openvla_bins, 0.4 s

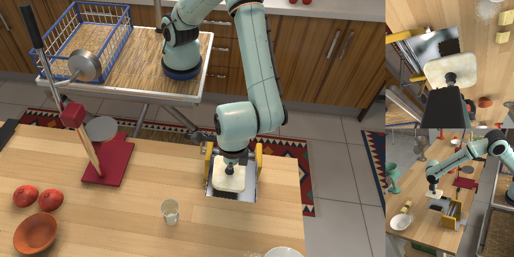R 99 115 770, 4 65 76, -14 75 -64, 0. Camera 880, -1 -65 -76

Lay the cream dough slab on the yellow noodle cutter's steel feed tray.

139 124 161 128 131 131 0
